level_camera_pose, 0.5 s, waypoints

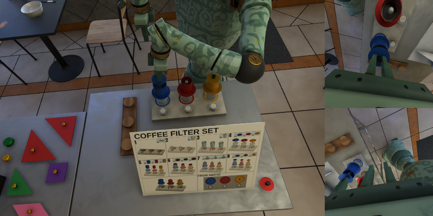R -118 571 714, 0 100 0, 11 0 99, 28. L -70 631 534, -14 99 0, 6 0 -100, 15. Base. Camera 838, -8 85 52, 100 9 0
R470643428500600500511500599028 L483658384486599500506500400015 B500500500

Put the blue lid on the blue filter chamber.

L482663383486599499506500400009
